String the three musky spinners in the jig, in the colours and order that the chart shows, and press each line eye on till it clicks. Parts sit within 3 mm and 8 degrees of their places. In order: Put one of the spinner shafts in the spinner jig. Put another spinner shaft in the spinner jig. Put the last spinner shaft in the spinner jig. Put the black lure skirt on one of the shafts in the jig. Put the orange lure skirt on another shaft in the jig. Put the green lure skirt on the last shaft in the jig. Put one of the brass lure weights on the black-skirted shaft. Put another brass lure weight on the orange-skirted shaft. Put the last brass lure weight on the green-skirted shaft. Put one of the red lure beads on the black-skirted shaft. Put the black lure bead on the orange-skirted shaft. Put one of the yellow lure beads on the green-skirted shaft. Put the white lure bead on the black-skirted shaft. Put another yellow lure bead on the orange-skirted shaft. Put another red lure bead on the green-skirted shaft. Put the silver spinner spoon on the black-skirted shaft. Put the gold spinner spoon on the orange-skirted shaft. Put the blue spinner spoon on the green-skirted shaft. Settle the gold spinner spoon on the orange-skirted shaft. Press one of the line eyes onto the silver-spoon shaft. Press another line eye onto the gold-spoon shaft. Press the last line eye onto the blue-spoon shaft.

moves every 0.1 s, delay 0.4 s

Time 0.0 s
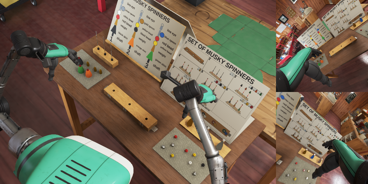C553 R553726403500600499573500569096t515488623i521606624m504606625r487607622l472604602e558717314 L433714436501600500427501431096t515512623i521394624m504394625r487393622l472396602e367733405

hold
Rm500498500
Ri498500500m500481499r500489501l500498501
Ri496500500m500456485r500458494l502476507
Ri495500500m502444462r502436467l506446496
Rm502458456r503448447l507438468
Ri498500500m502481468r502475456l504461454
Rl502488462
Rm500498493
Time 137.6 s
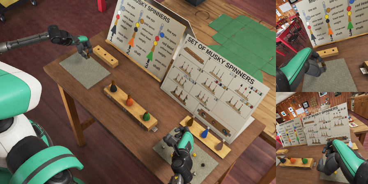C553 R532757393452558566581500558011t518528606i518565607m506543574r490540566l478539560e498706275 L442768509527595484447500415003t515466624i516441625m507455563r490458557l478458551e336727464

L535478460e536506506
L536483459500503500500
L537489458500503500500
L537494458500503500500
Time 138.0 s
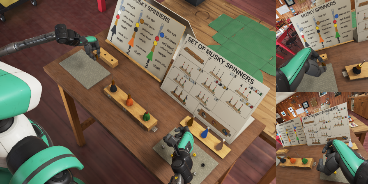C553 R532757393452558566581500558011t518528606i518565607m506543574r490540566l478539560e499706275 L454756494526595483444501417002t515465624i516441625m507455563r490457556l478458551e346730466

L537498458500503500500
L537500457
L537501457500502500500
L538501457500503500500e543502490
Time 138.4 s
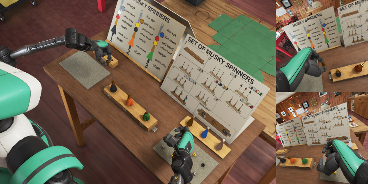C553 R532757393452558566581500558011t518528606i518565607m506543574r490540566l478539560e499706275 L469749477525595482441500419003t515465624i516441625m507455563r490457556l478458551e362733468

L538501457500503500500
L537501457500502499500
L536501458500502499500
L534500461500502499500
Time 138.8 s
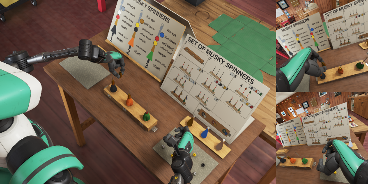C553 R532757393452558566581500558011t518528606i518565607m506543574r490540566l478539560e498706275 L484749459524595481438500421002t515465624i516441625m507455563r490457556l478458551e380737465

L526500469500502500500
L517500479
L508500491
L502500497
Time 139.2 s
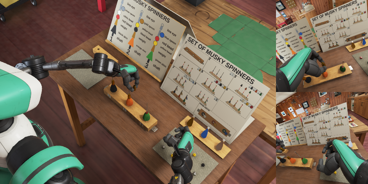C553 R532757393452558566581500558011t518528606i518565607m506543574r490540566l478539560e499706275 L499749442524595480435500424002t515465624i516441625m507455563r490457556l478458551e397737458

hold
hold
L500500500
L501500499
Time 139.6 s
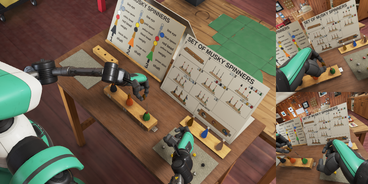C553 R532757393452558566581500558011t518528606i518565607m506543574r490540566l478539560e498706275 L507750432523595480434500425002t515465624i516441625m507455563r490457556l478458551e406736453

L503500498
L504500497501500499500
L504500496
L504500496e503497500
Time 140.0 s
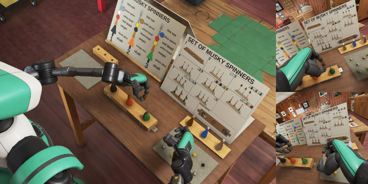C553 R532757393452558566581500558011t518528606i518565607m506543574r490540566l478539560e498706275 L507750432523595480434500425002t515465624i516441625m507455563r490457556l478458551e406736453

L504500496
L504501496
L504502496
L502503498
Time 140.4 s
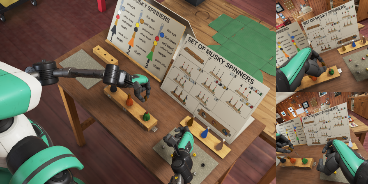C553 R532757393452558566581500558011t518528606i518565607m506543574r490540566l478539560e499706275 L509750431524595480434501425002t515465624i516441625m507455563r490457556l478458551e407736452

L500504500
L499505500
L500505500
L500505500
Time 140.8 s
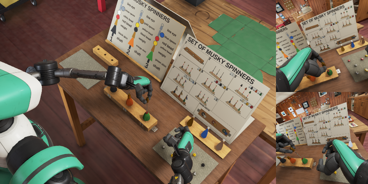C553 R532757393452558566581500558011t518528606i518565607m506543574r490540566l478539560e498706275 L510751429524595480434501425002t515465624i516441625m507455563r490457556l478458551e408736451

L500505500
hold
L500501500
hold
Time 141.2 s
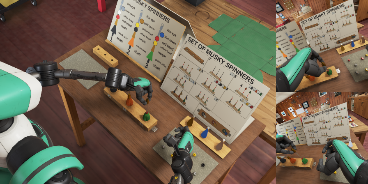C553 R532757393452558566581500558011t518528606i518565607m506543574r490540566l478539560e498706275 L510753429524595480434501425002t515465624i516441625m507455563r490457556l478458551e408737451

hold
L499506500
L499513500
L500521500
L500526500
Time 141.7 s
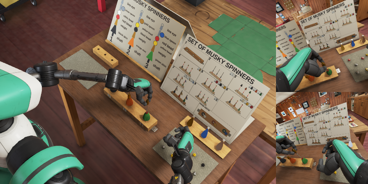C553 R532757393452558566581500558011t518528606i518565607m506543574r490540566l478539560e498706275 L510754429524595480434501425002t515465624i516441625m507455563r490457556l478458551e408737451

L500528500
L500526500
L499518500
L499511500t501494499i501507498
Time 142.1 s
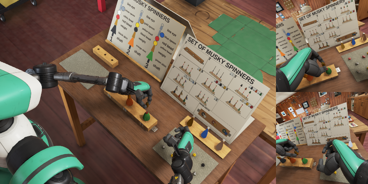C553 R532757393452558566581500558011t518528606i518565607m506543574r490540566l478539560e498706275 L510760429524595480434501425002t515465624i516441625m507455563r490457556l478458551e406739450

Lt500498499i500502499
Lt500501500i500499500
Lt500501500
Lt500502500i500498500
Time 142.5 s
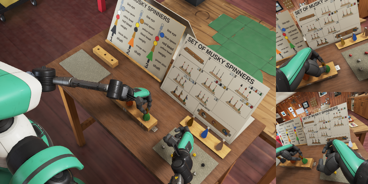C553 R532757393452558566581500558011t518528606i518565607m506543574r490540566l478539560e498706275 L510770429524595480434501425003t515465624i516441625m507455563r490457556l478458551e404743449

Lt500502500i499498500
Lt500506500i499494500m500500502r500501501l500501501
Lm500499504r501503503l500500503
Lm499501505r500502506l500501504
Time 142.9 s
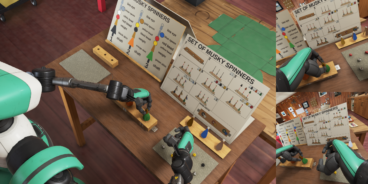C553 R532757393452558566581500558011t518528606i518565607m506543574r490540566l478539560e498706275 L510770429524595480434501425005t515467624i516439626m507455563r490457556l478458551e404744449

Li500498500m499502507r500501504l501502506
Lr500500503l501502503
Lm500500505r500500502l500501502
Lm500500502r500500502l500500502
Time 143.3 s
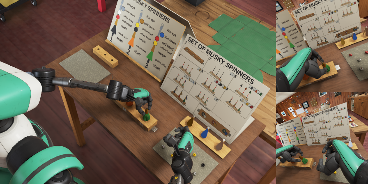C553 R532757393452558566581500558011t518528606i518565607m506543574r490540566l478539560e498706275 L510770429524595480434501425013t515473624i515434626m507454566r490460558l478458553e404744449

Lm500500502r500500502
Lm500500502r500500502
L500498500r500500502
R500498501499500499500 L500491500r500500502l501501501e501494503
R500497502497500498500 L500481499e503491504
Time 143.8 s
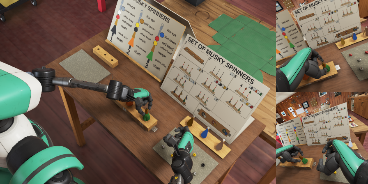C553 R532757393452558566581500558011t518528606i518565607m506543574r490540566l478539560e498706275 L510770429524595480434501425014t515473624i515432626m506457573r490460563l478460558e404744449

R500499503495500497500 L500467500e507487505
R501504505492501495500 L500457500e510484505
R503510508489502493500 L498457502
R506514512486502491500 L495464505500501499500
R506519514484502490500 L490478512499500498500
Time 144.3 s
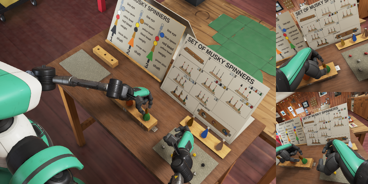C553 R532757393453559565581500558011t518528606i518565607m506543574r490540566l478539560e499706275 L510767429524595480434501425014t515473624i515432626m506457574r490460566l479461560e404742449

R507519515484503489500 L484490519496500495500
R507520514484503489500 L474498530493499493500
R506519514484503489500 L466500539492499491500
R505520513484502489500 L461499544491499490500e440510519
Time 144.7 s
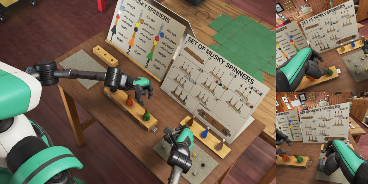C553 R534761396460572556582502557011t518528606i518565607m506543574r490540566l478539560e501707279 L510751430525595480434502425014t515473624i515432626m506457574r490460566l479461560e407736452

R504520512483502489500 L460499544491500490500
R504521511483502489500 L461500544491500490500
R504522512484503489500 L461501545491499490500
R504522512484503489500 L461500545491499489500
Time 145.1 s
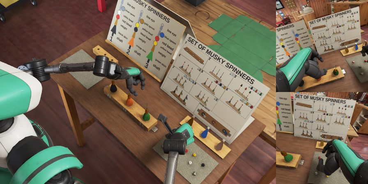C553 R537770401473588539585502553011t518528606i517565607m506543574r490540566l478539560e507712288 L500748441533590474435502424014t515473624i515432626m506457574r490460566l479461560e393740458

R504520511485502490500 L461500544491499489500
R502515508488501492500 L462501544490499489500e447487498
R501510505492501494500 L463501542490499489500
R500505502 L466502538491499490500
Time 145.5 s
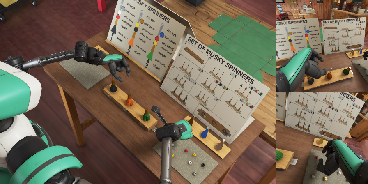C553 R540779405488598518586501550011t518528606i518565607m506543574r490540566l478539560e511716300 L485747459546581463436501423014t515473624i515432626m506457574r490460566l479461560e368742463

R500502501 L469504534492500491500
L469506535493500492500
L468508536494499492500
L473508530495499494500
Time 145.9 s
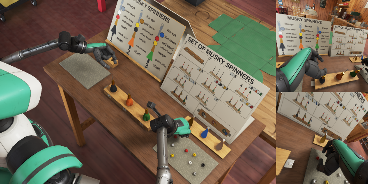C553 R542786408499600501588500548011t518528606i517565607m506543574r490540566l478539560e512720311 L470747477558567454437501422014t515474624i515432626m506457574r490460566l479461560e346738462

L482507520496500495500
L492503509
L498501503
hold
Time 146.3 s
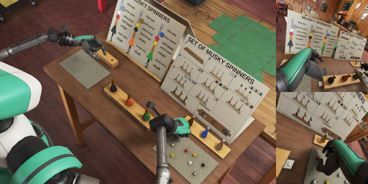C553 R542786408500600500588500548011t518528606i517565607m506543574r490540566l478539560e512720312 L458748491566555448438501422014t515473624i515432626m506457574r490460566l479461560e335735459

L500500499
R500500499
R501506498
R502512498
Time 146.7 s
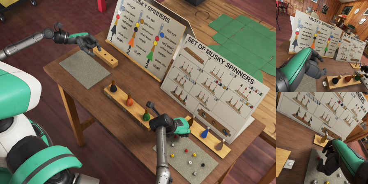C553 R542786408500600500588500548011t518528606i517565607m506543574r490540566l478539560e512720312 L453750497568550447438501422014t515473624i515432626m506457574r490460566l479461560e334737458

R502519497
R502521498
R501517499
R500511500
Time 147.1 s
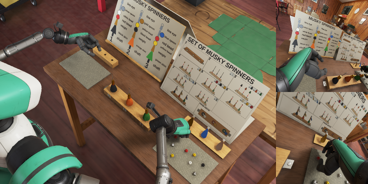C553 R542788407500600500588500548011t518528606i517565607m506543574r490540566l478539560e512720312 L453750497568550447438501422014t515473624i515432626m506457574r490460566l479461560e334737458

R500504500500500500500
hold
Ri500501501
Rt500502500i500498500
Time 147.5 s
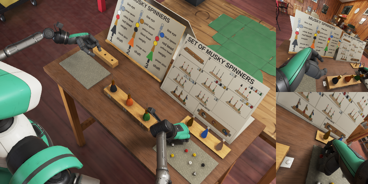C553 R543795407500600500588500548011t518528606i517565607m506543574r490540566l478539560e512723313 L453750497568550447438501422014t515473624i515432626m506457574r490460566l479461560e334737458

Rt500505500i500496500
hold
Ri501496500
Rt500502500i500496500
Ri500496500
Rt500502500i500496500
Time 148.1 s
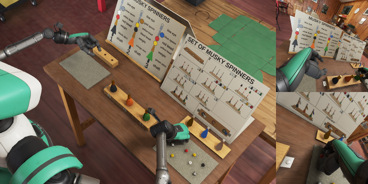C553 R543796407500600500588500548007t518531606i518563607m506543574r490540566l478539560e512723313 L453750497568550447438501422014t515473624i515432626m506457574r490460566l479461560e334737458

Rt500499500i500499500m500500499
Rt500502498i500498498m500500497r500500497l501500498
hold
Rt501504498i501497499m500500497r500500497l501500497
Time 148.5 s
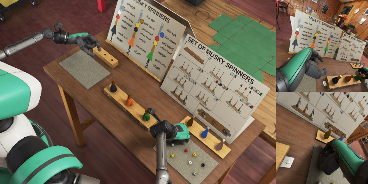C553 R543796407500600500588500548003t517533606i518560607m506543574r490540566l478539560e512723313 L453750497568550447438501422014t515473624i515432626m506457574r490460566l479461560e334737458

R500500500m500500497r500500497l501500497
Rm500500497r500500497
Ri500497499m500500497r500500497l500500498
Rm500500497r500500497l500500498
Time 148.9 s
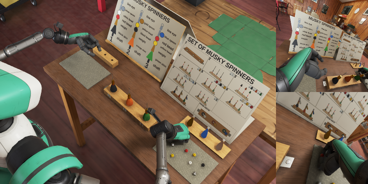C553 R543796407500600500588500548002t517534605i518559606m506543572r490540564l479539558e512723313 L453750497568550447438501422014t515473624i515432626m506457574r490460566l479461560e334737458

R500499500
R500494500t500503499m500500497r500501498l500501498
R500487500
R500476500
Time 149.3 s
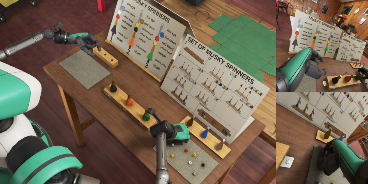C553 R543796407500600500588500548002t518534605i519559607m506544568r490540560l479539555e512723313 L453750497568550447438501422014t515473624i515432626m506457574r490460566l479461560e334737458

R499467501i501496499m500501499r500502499l500501499
R493457505500499500500
R487452510500498500500
R482450515499497500500
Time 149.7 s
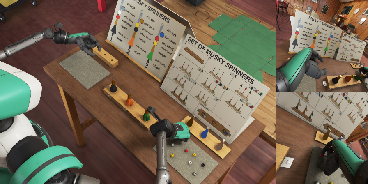C553 R543792407500600500588500548002t518534606i518559607m506544565r490541558l479540553e512722312 L453750497568550447438501422014t515473624i515432626m506457574r490460566l479461560e334737458

R479452518499496500500
R475456522500496501500e504485518
R471462524500496501500
R466470528500496500500
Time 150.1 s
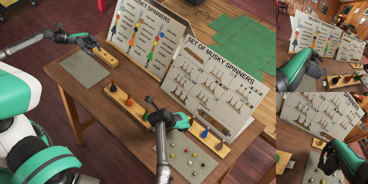C553 R539775409500600501587499549002t518534606i519558608m506544564r490542557l478541552e513717311 L453750497568550447438501422014t515473624i515432626m506457574r490460566l479461560e334737458

R461479532500495500500
R458489535500495500500
R458496536499495500500
R458500536499496500500
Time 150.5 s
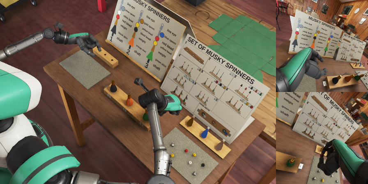C553 R529758419500600500584500554002t518534606i519558608m506544564r490542557l478541552e515712318 L453750497568550447438501422014t515473624i515432626m506457574r490460566l479461560e334737458

R458501535500496500500
R457502535501496500500
R457502535501496500500
R457501535500496500500
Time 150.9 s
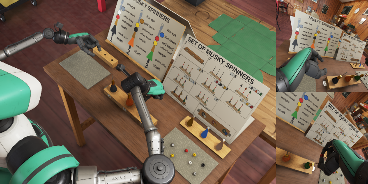C553 R512754433500600499580500560002t518534606i519558608m506544564r490542557l478541552e514711333 L453750497568550447438501422014t515473624i515432626m506457574r490460566l479461560e334737458

R458501535500496500500
R459501534500496500500
R461501532501497500500
R470500524501497500500
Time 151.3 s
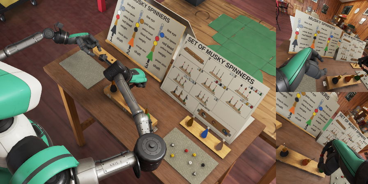C553 R495754448500600500577500564002t518534606i519558608m506544564r490542557l478541552e509711350 L453750497568550447438501422014t515473624i515432626m506457574r490460566l479461560e334737458

R480500516
R491500507
hold
hold
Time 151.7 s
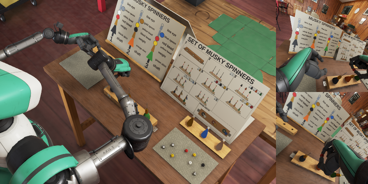C553 R479755462500600500573500568002t518534606i519558608m506544564r490542557l478541552e499711366 L453750497568550447438501422014t515473624i515432626m506457574r490460566l479461560e334737458

hold
R500500500
R498500501
R497501502
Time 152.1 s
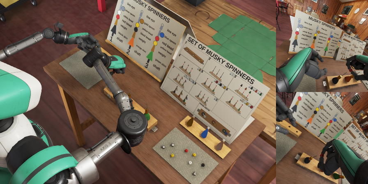C553 R476755465500600500573500569002t518534606i519558608m506544564r490542557l478541552e495710371 L453750497568550447438501422014t515473624i515432626m506457574r490460566l479461560e334737458

R496501503
R496502503t501502500i501496497
R496502502
R497503502
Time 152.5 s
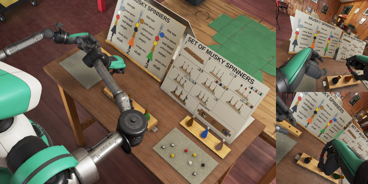C553 R475755465500600500573500569002t518534606i519558608m506544564r490542557l478541552e495710371 L453750497568550447438501422014t515473624i515432626m506457574r490460566l479461560e334737458

R499503501
R500504500
R500505500
R500505500
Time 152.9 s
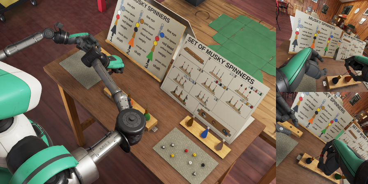C553 R474756466500600500573500569002t518533607i519558607m506544564r490542557l478541552e494711372 L453750497568550447438501422014t515473624i515432626m506457574r490460566l479461560e334737458

R500505500
R500505499t500504498i500497499
hold
hold
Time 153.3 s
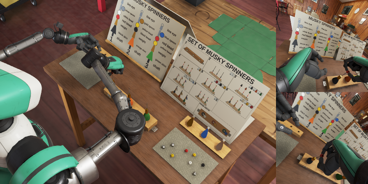C553 R473758467500600500573500569003t518533607i519557606m506544564r490542557l478541552e494711372 L453750497568550447438501422014t515473624i515432626m506457574r490460566l479461560e334737458

hold
R500506500e499507500
R500512500
R500519500
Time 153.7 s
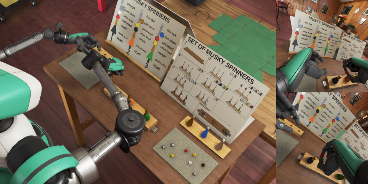C553 R473760467500600500573500569002t518533607i519558607m506544564r490542557l478541552e494712372 L453750497568550447438501422014t515473624i515432626m506457574r490460566l479461560e334737458

R500521501
R500519500
R500511500t500503499i500498499
Rt500501500i500499500
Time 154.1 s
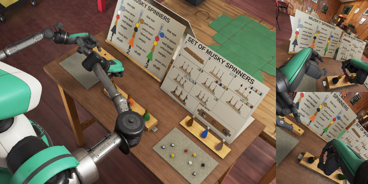C553 R473763467500600500573500569002t518533606i519558607m506544564r490542557l478541552e493714372 L453750497568550447438501422014t515473624i515432626m506457574r490460566l479461560e334737458

Rt500499500i500501500
Rt500498500i500501500
Rt500498500i500502499
Rt500497500i500502500
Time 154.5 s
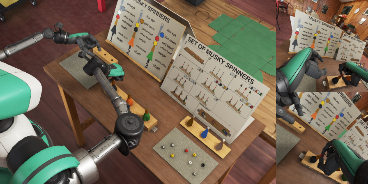C553 R473769467500600500573500569002t518533607i519558607m506544564r490542557l478541552e493717372 L453750497568550447438501422014t515473624i515432626m506457574r490460566l479461560e334737458

Rt500496500i499505500m500500502r500499501l500500501
Rt500497500i499505501m500499505r500499502
Rm500499507r500498506l501498505
Rm500499507
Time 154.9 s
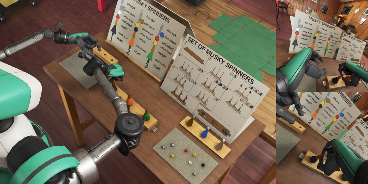C553 R473769467500600500573500569006t518531607i519560607m506544564r490542557l478541552e493717372 L453750497568550447438501422014t515473624i515432626m506457574r490460566l479461560e334737458

Rm500500505l500500503
Ri500501500r500500503l500500503
Rl500500502
Rm500500501
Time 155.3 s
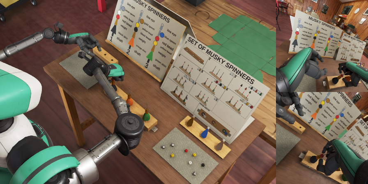C553 R473769467500600500573500569011t518528607i518565607m506543570r490540561l479540555e493717372 L453750497568550447438501422014t515473624i515432626m506457574r490460566l479461560e334737458

Rr500500501l500500501
R500499499
R500492499
R500482500
R500467500
R501457500
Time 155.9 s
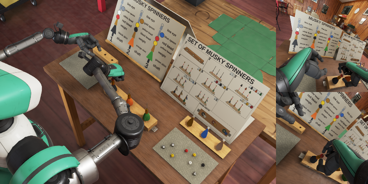C553 R473769467500600500573500569011t518528607i518566608m506543574r491540565l479539559e493717372 L453750497568550447438501422014t515473624i515432626m506457574r490460566l479461560e334737458

R503459497
R507468492
R517482483500502500500e514496485
R528492474500503500500e521501476
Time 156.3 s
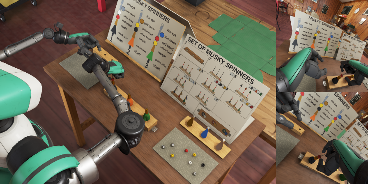C553 R473763467500600500573500569012t518528607i518566608m506543574r490540566l478539559e493714372 L453750497568550447438501422014t515473624i515432626m506457574r490460566l479461560e334737458

R536498466499505500500e525503467
R540499462499505501500
R541499461500505501500
R541501461500505500500
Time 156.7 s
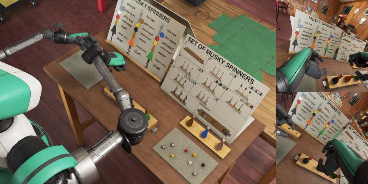C553 R477749463500600501573499568012t518528607i518566608m506543574r490540566l478539559e497708369 L453750497568550447438501422014t515473624i515432626m506457574r490460566l479461560e334737458

R541500462499505500500
R541500462499505500500
R541500461499505500500
R541500461500505500500
